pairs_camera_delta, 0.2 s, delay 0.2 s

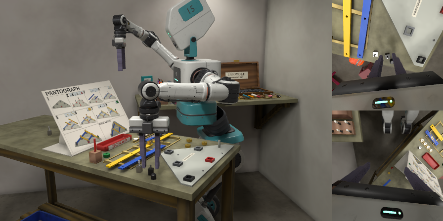R -251 -242 1640, 2 98 22, 2 22 -98, 128. L -53 186 998, 2 98 21, 99 1 -14, 35. Base. Camera 435, -2 -98 -22

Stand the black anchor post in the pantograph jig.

R: position x=+0 y=+0 z=+0 | L: position x=+0 y=+15 z=+3 rotation rx=+0.0 ry=+0.0 rz=+0.1 | base forward=+0 left=+0 turn_left=+0.0
